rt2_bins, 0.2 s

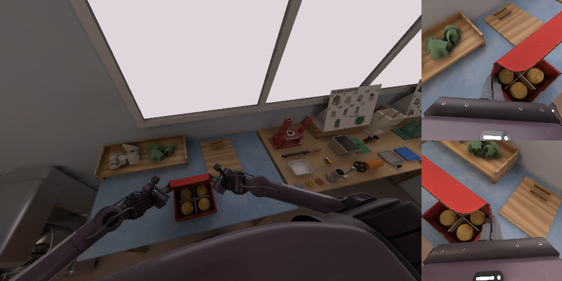R 423 -123 179, 55 30 -78, 61 -78 13, 2. L 436 115 181, 51 -37 -78, -71 -69 -13, 2. Base. Head -16 50. Camera 128 -21 862, 62 -18 -77, -27 -96 0

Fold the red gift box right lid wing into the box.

0 122 131 126 133 120 101 255 123 125 126 121 122 155 255 128 128 128 128 128
